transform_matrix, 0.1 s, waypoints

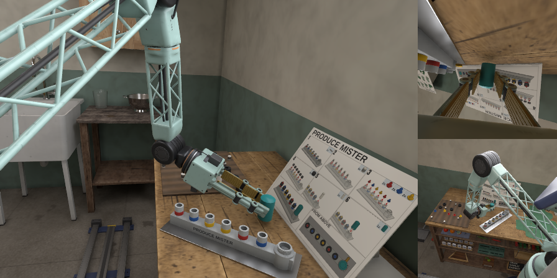R 772 1 923, 37 -85 -38, 92 39 2, 45. Base. Camera 114 -346 1374, 71 62 -33, 67 -74 6
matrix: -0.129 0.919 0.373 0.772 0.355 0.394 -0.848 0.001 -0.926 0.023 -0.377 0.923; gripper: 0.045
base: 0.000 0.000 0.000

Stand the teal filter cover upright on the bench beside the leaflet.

matrix: -0.140 0.914 0.380 0.772 0.315 0.405 -0.858 -0.013 -0.939 0.000 -0.345 0.908; gripper: 0.035
base: 0.000 0.000 0.001
